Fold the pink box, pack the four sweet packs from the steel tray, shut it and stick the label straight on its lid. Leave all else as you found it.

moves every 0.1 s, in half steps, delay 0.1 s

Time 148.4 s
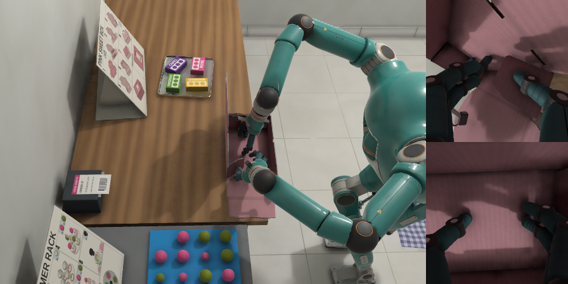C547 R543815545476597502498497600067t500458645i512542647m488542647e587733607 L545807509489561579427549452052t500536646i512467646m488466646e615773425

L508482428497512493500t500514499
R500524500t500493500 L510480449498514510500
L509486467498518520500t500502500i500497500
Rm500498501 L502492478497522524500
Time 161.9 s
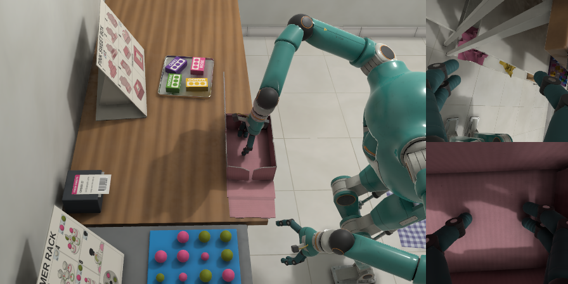C547 R543815545475597502498497600068t500457645i512542647m488542646e587733607 L573835457442571540475438574100t500559646i512442647m488442646e673781404

L474504529510486492500
L476500528510488490500
L484472519508496491500
Rt500494501 L490442510504506493500
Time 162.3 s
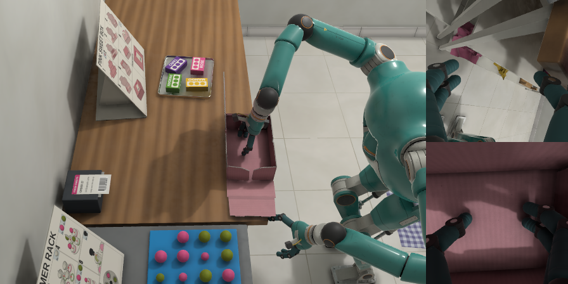C547 R543815545476597502498497600068t500457645i512542647m488542646e587733607 L568833463444572541466435567099t500558646i512442647m488442646e666781405

L491428506502514492500
L486428507502520490500
L483430515502526488500
L481434521502530490500
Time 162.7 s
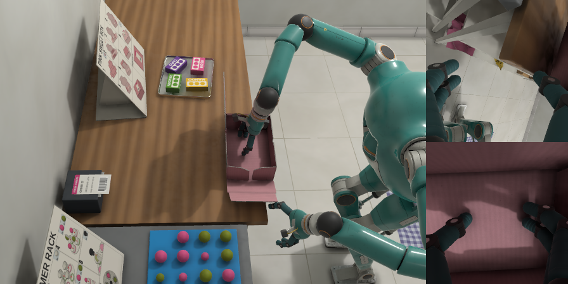C547 R543815545475597502498497600067t500458645i512542647m488542646e587733607 L566818465455575549471436571099t500558646i512442647m488442646e659773405

L478440526503532495500
Rm500500502 L476446530503532496500
L473454533502534500500
L470462539501534506500t500502499
